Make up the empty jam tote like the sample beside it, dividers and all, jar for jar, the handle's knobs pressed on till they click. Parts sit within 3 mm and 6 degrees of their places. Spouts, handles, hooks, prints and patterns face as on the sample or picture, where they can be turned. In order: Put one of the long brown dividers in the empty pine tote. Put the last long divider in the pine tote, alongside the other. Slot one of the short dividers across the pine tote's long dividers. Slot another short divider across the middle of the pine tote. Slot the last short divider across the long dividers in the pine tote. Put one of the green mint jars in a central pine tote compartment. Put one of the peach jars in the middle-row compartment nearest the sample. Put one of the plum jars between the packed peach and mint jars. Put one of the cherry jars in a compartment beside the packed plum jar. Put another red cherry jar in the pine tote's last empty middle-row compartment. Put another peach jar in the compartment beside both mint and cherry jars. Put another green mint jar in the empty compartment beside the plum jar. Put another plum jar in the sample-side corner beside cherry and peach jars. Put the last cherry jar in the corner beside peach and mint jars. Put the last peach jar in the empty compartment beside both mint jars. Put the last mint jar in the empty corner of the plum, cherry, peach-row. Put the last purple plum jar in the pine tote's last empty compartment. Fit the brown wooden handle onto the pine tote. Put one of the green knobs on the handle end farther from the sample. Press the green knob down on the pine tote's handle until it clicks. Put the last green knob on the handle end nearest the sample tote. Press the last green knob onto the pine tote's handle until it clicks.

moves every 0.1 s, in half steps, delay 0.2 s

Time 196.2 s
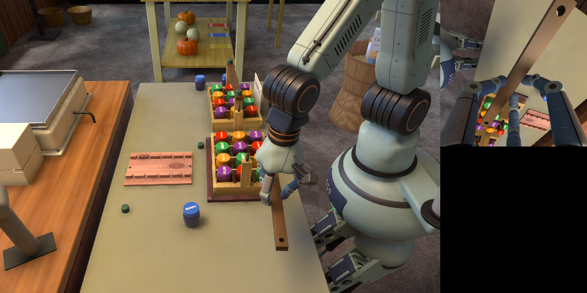C539 R527629382499600499400499505030t500478647i520512647m480512647e584515424

R479486601503496499500
R479496601502496501500
R479500604
R481502605502498501500
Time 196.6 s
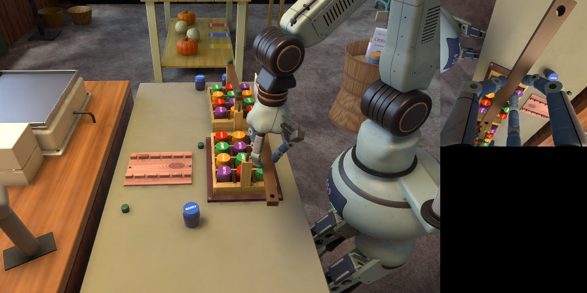C539 R523622402499600498400499502030t500478647i520512647m480512647e593513430

R479504604503496499500
R479508604504496501500
R480512602
R481516593502498501500
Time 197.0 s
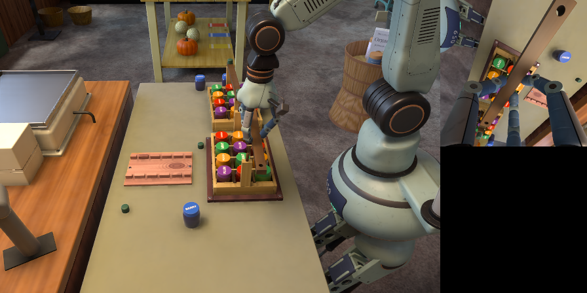C539 R519622425499600498400499500030t500478647i520512647m480512647e594513430

R482522582502496501500
R488524554
R494522527
R498514511
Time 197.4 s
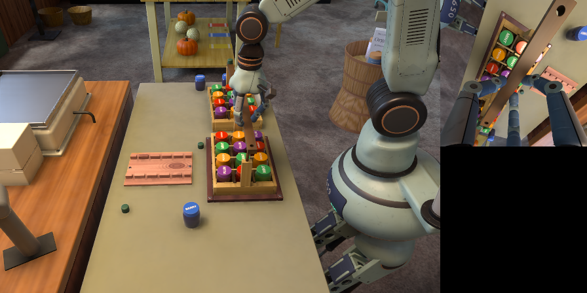C539 R515625445498600498400498497030t500478647i520512647m480512647e587514431

R498508503
hold
hold
hold
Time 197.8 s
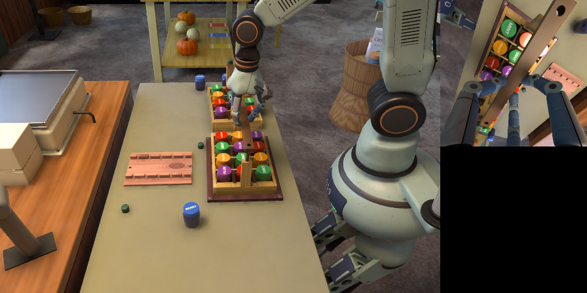C539 R514628449498600499400498497030t500478647i520512647m480512647e584515432

R500504500
R500508500498500499500
R499512502
R497514501
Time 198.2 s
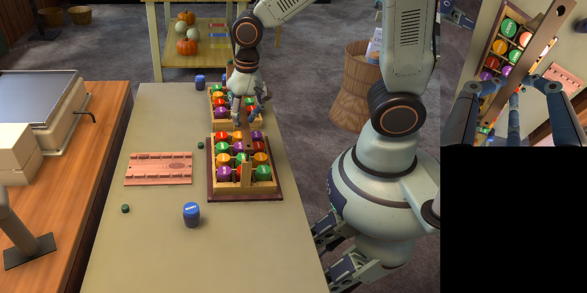C539 R514629449498600499400498497030t500478647i520512647m480512647e584515432

R500516500
R501518498
R500518500
R500518500
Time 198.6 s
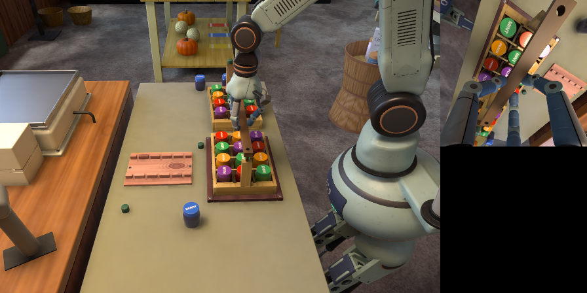C539 R514632449499600499400499497030t500478647i520512647m480512647e582516432

R500518500
R500516500
R500512500
R500508500
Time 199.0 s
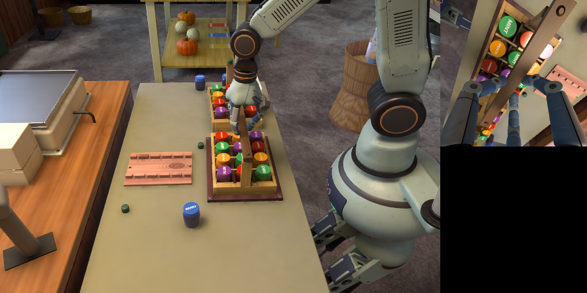C539 R514636449499600499400499497030t500478647i520512647m480512647e579516433

hold
hold
hold
Rt500502500i499500500m500499500
Rt500501500i499500500m501500500
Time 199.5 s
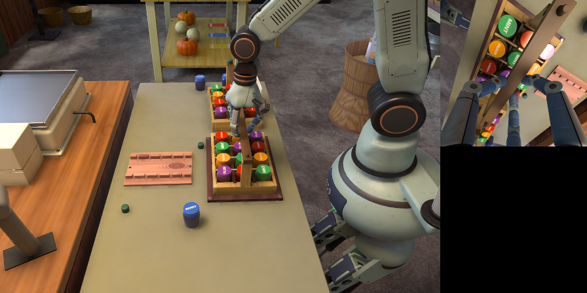C539 R514638449499600499400499497030t500478647i520512647m480512647e578517433

Rt500498500i502501500m498501500
Rt500497499i504501499m496501499
Rt500490499i510504499m491504499
Rt500488499i510505500m490505500
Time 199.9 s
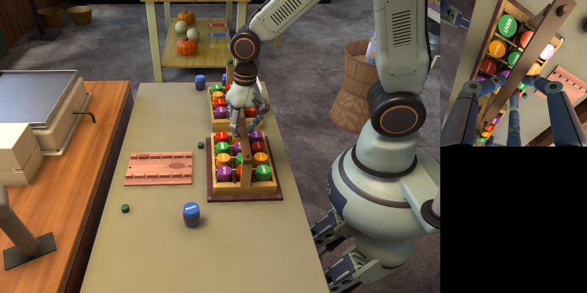C539 R514637449499600499400499497033t500476648i521513647m479513647e578517433

Rt500492499i506503500m494503500
Rt500498500
Rt500501500
hold
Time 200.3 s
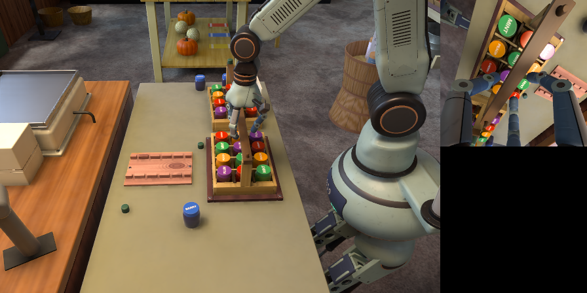C539 R514637449499600499400499497053t500465647i530517647m470517647e578517433

R500494500
R500480500
R495466497500498500500
R484458492500492500500
R459470478500486500500
R430496461500480500500
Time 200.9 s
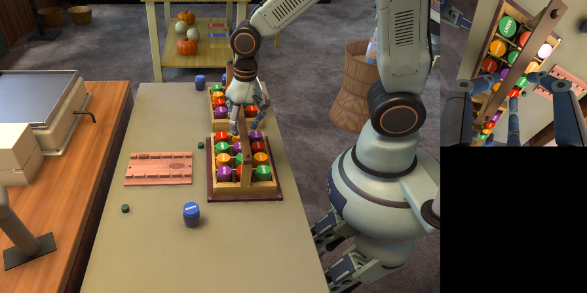C539 R514633448499600499400499497053t500466647i530517647m470517647e580516432

R411518450500476500500
R406526447500474500500
R406526447500474500500
R407526448499474502500
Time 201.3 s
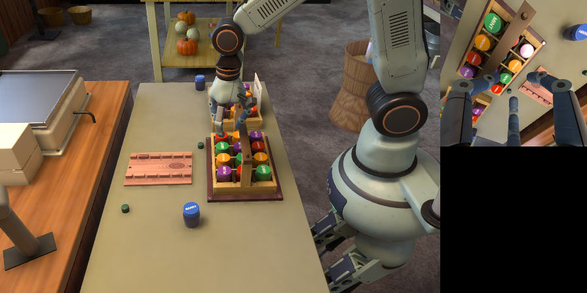C539 R500631441499600499402499483053t500466647i530517647m470517647e572519432

R407528448499474502500
R407528448501474503500
R407530448501474503500
R409532449499474502500
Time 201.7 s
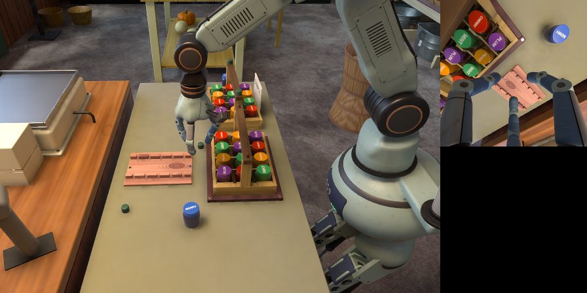C539 R480637429500600499407500463053t500466647i530517647m470517647e554528430

R409536449499474502500
R409538449501474503500
R412542451501474503500
R417548452499474502500
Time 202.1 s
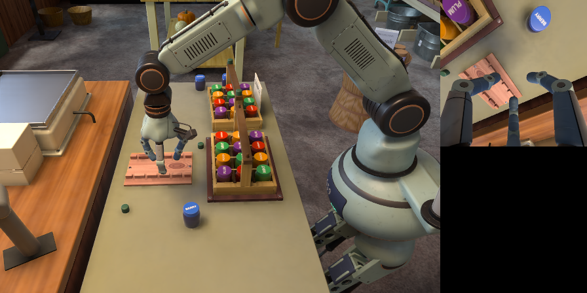C539 R460644418500600499416500446053t500466647i530517647m470517647e537543425

R424554459499474502500
R437558465501474503500
R455554477501478503500
R476542489499484502500
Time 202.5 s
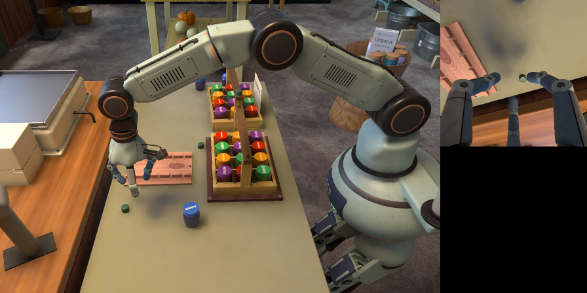C539 R442654408500600499428500430053t500466647i530517647m470517647e523564419

R491526496499490502500
R498512499
hold
hold
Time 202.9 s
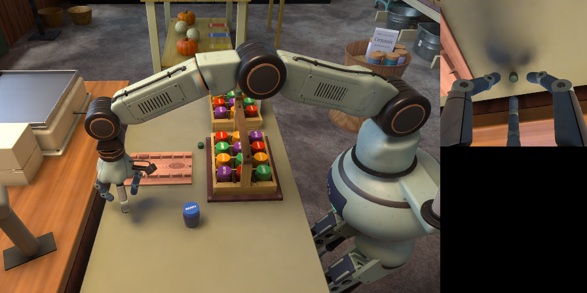C539 R435663404500600499438499422053t500466647i530517647m470517647e518576417

R500510500t500505500i495498500m505497500
R500522500
R500528500t500505500i495497500
R500528500t500505500i496497500m505497500
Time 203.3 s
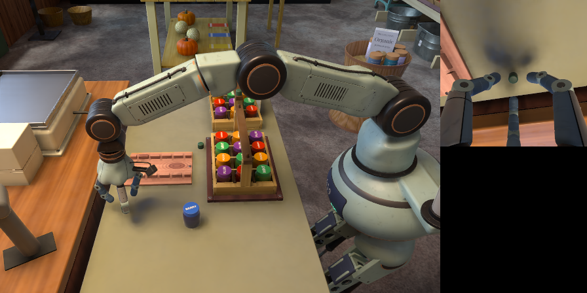C539 R435664404499600499438499421051t500467647i529517647m471517647e518577417

R500524500t500503500i498499500m502499500
R500514500t500504499i495497498m506497498
R500506500t500502500i498499500m502499500
R500502500t500505499i494497498m506497498
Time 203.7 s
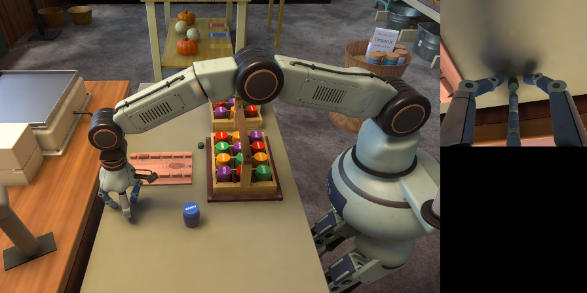C539 R435670404500600499438499421038t500473647i524514647m477513647e517580417

Rt500499500i501501500m499500500
Rt500499501i500500501m499500501
Rt500503500i498499501m502499501
Rt500504500i497498501
Rt500505500i496497500m504498500
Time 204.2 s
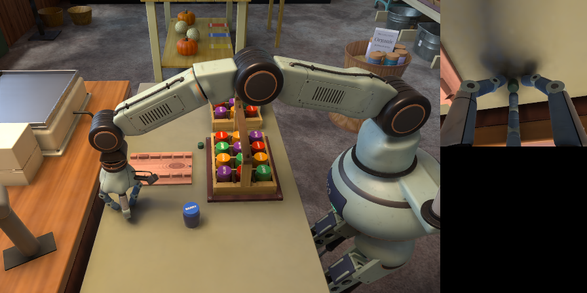C539 R435671404499600499438499421032t500475646i521512646m480512646e517580417

Rt500504500i496497500m504498500
Rt500504500i496497500m504498500
Rt500505500i496498500m504497500
Rt500505500i495498500m504497500
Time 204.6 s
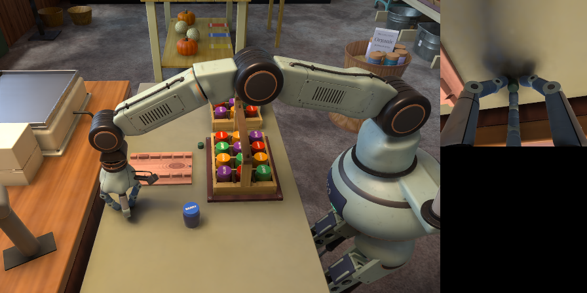C539 R435671404499600499438499421023t500481646i517510647m483510647e517580417

Rt500502499i496498498m503498498
Rt500506496i491494494m509494494
Rt500511494i485491491m515491491
R500498500t500513494i484491491m517491491
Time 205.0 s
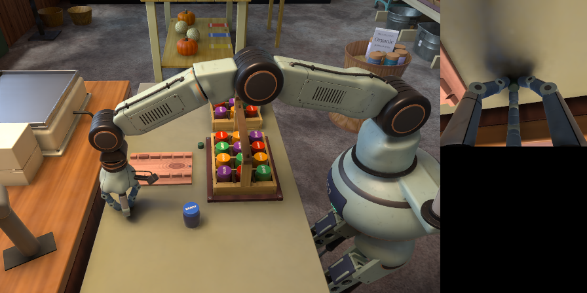C539 R435671404499600499438499421018t500484647i514509647m485509647e517580417

R500486500t500512494i485492491m516492491
R500470500
R502448501
R504426501
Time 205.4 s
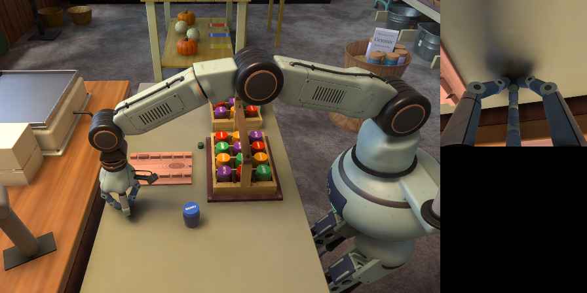C539 R435670404499600499438499421015t500484646i513507646m486508646e517579417

R511408502501500498500
R519400503
R530400505
R539406507
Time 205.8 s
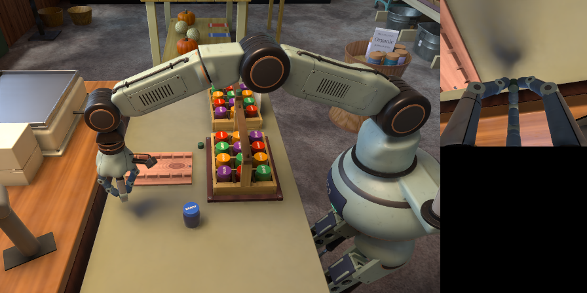C539 R436655405500600500438499421015t500484646i513508646m486508646e520571418

R553412511
R566422513
R581438515
R590456516
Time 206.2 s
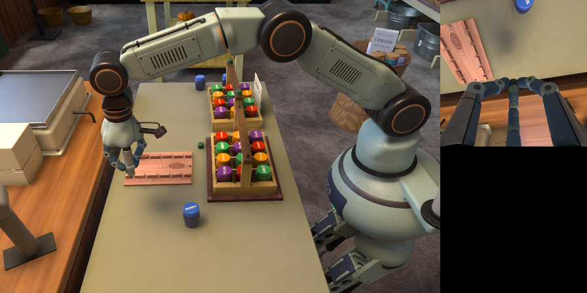C539 R445634406499600500438499421015t500484646i513508646m486508646e529553419

R599474517
R603486518
R603494518
R602498520
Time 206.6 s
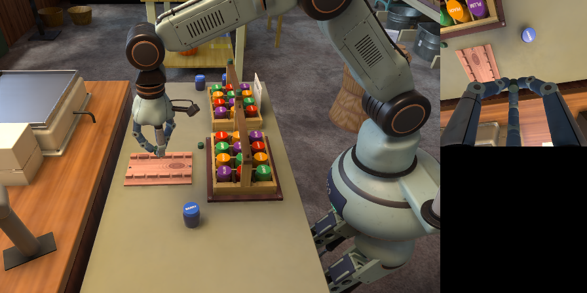C539 R464624410499600500438499421015t500484646i513508646m486508646e547534422

R602500520
R602502520
R603506518
R602510517i486491492m516492491
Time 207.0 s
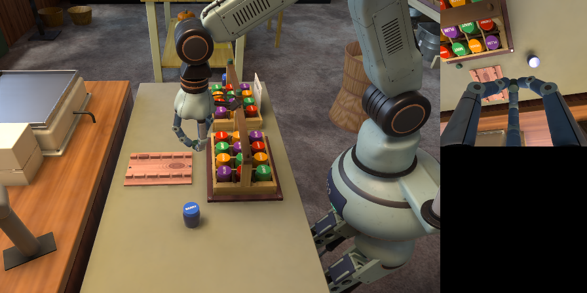C539 R487623414499600500438499421015t500484646i513508646m486508646e565522425

R590514516
R577518515
R551520510
R524518504
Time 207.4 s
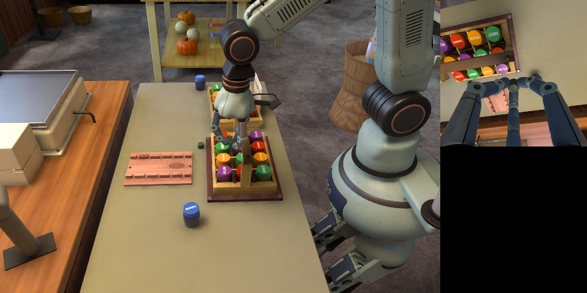C539 R509625418499600500438499421015t500484646i514507646m486508646e582516428

R509514501
hold
hold
R500500500
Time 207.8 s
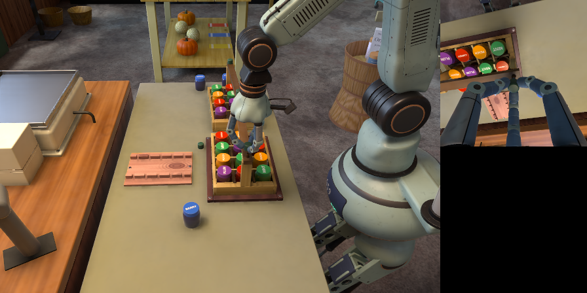C539 R516629419500600500438500422015t500484646i514507646m486508646e586515429

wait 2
R500504500
R500508500501498498500
R501510498
R501514498
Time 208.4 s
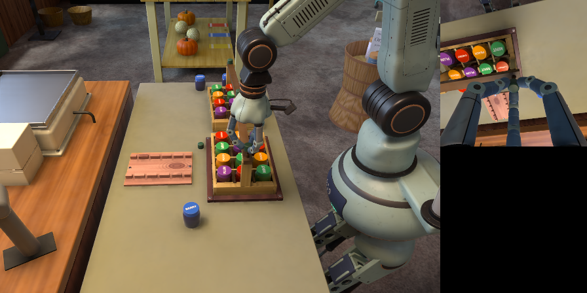C539 R517629419500600500438500421015t500484646i514507646m486508646e586515429

R500520500
R500522500
R500516500
hold
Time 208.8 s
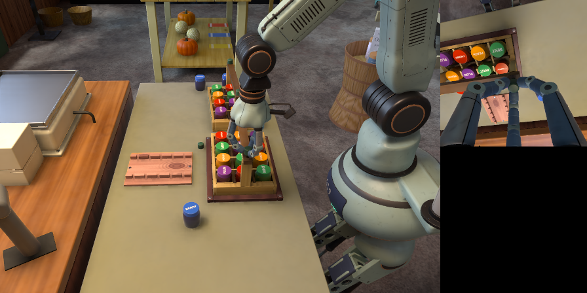C539 R517632419501600500439501421015t500484646i514507646m486508646e583515428

hold
hold
Rt500506497i492496496m508496496
Rt500501500i499500500m501500500
Rt500498500i502501500m498501500
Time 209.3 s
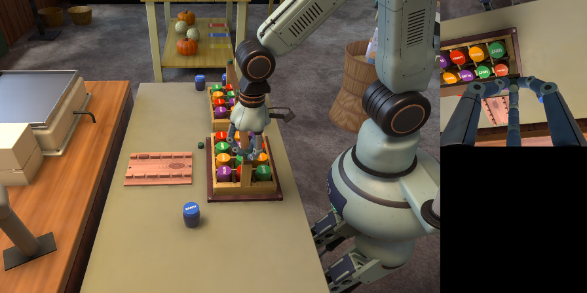C539 R517634419501600500439501421015t500484646i514507646m486508646e582516428

Rt500496500i503502500m497502500
Rt500493500i506503500m494503500
Rt500494500i506504500m494503500
Ri504503500m496502500
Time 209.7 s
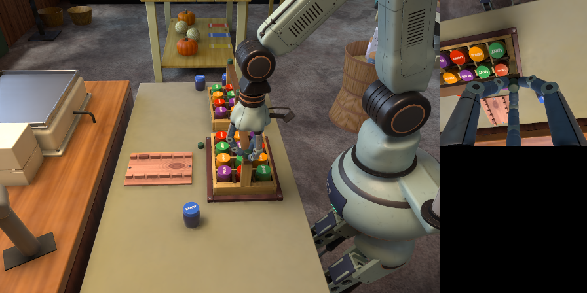C539 R517634419501600500439501421020t500482646i516509646m484509646e582516428

hold
hold
hold
R500484500t500504500i496498500m504498500
R499470502
